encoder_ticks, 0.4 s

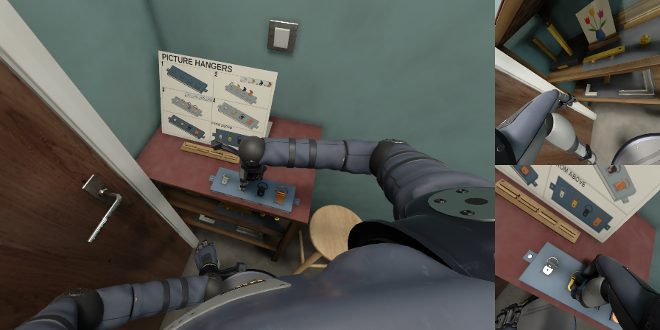R joints 40 39 -70 108 39 -86 105, 427 -133 890, -29 34 -89, 69 -57 -44, 0, tips 12 38 124, 19 45 123, 6 44 68, -10 41 61, -21 40 55. L joints 27 14 -114 72 -16 -64 121, 291 45 641, 0 0 -100, -100 0 0, 96, tips 15 12 123, 21 -106 124, 4 -106 125, -13 -107 122, -28 -104 102. Torso joints 837. Base. Head -21 57. Camera 114 -25 1534, 50 -20 -84, -37 -93 0
2502,2497,1247,3279,2490,1071,3248,0,12,38,124,19,45,123,6,44,68,-10,41,61,-21,40,55,2358,2209,750,2871,1864,1317,3429,96,15,12,123,21,-106,124,4,-106,125,-13,-107,122,-28,-104,102,837,0,0,2048,1803,2702

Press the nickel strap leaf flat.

2544,2478,1254,3287,2524,1024,3252,5,15,33,124,16,61,125,6,44,75,-10,41,64,-21,39,59,2358,2209,750,2869,1864,1319,3430,96,15,12,123,21,-106,124,4,-106,125,-13,-107,122,-28,-104,102,837,0,0,2048,1804,2701
